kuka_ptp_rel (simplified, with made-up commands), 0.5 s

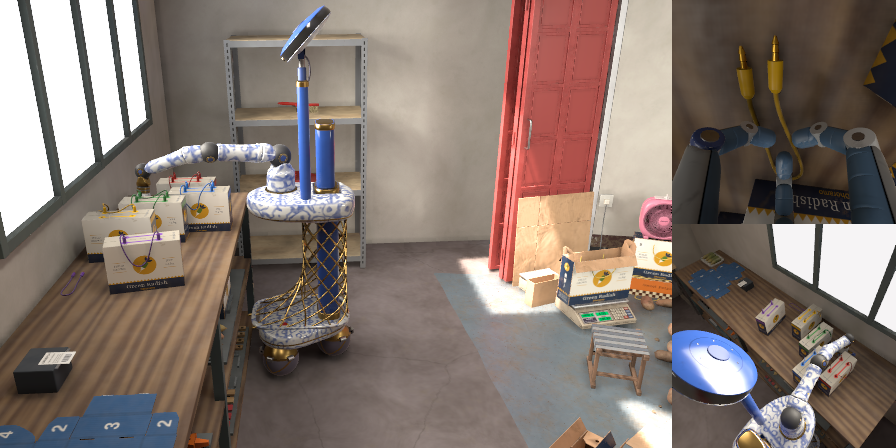R joints -20 77 -36 40 48 68 -163, 710 144 14, 6 17 -98, -92 40 2, 20, tips 0 -18 133, 15 9 133, -15 9 132. Torso joints 572. Base. Camera -55 2855 1039, -5 -93 -36, -100 6 -1

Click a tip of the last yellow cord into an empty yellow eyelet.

PTP_REL {A1 0.42, A2 1.18, A3 0.35, A4 -1.03, A5 -0.03, A6 -0.43, A7 0.18}
